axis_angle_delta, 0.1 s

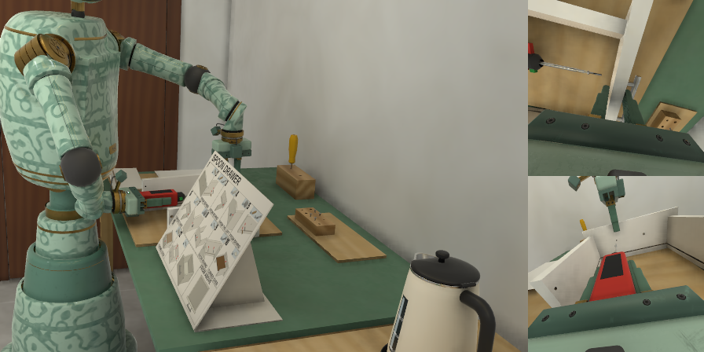R 326 -69 73, 86 51 -1, 51 -86 0, 42. L 507 24 122, 2 2 -100, 87 50 3, 25. Base. Camera 717 -1686 644, -6 96 -28, 99 8 7

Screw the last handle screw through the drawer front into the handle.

right position: 0.0 0.0 0.1; rotation: 0.43 -0.90 0.01 0.1; gripper: 3.2
left position: 0.0 -0.1 0.0; rotation: -0.74 0.65 0.16 0.2; gripper: 0.0
base: 0.0 0.0 0.0
